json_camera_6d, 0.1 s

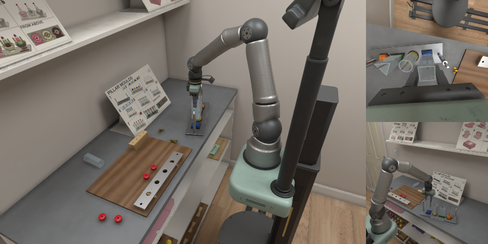R 69 -104 1343, 4 82 57, -19 57 -80, 39. Camera 1671, -5 -82 -57
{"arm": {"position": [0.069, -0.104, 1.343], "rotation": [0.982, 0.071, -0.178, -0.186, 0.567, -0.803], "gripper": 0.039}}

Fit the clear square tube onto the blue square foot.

{"arm": {"position": [0.070, -0.075, 1.363], "rotation": [0.982, 0.073, -0.176, -0.186, 0.568, -0.802], "gripper": 0.029}}
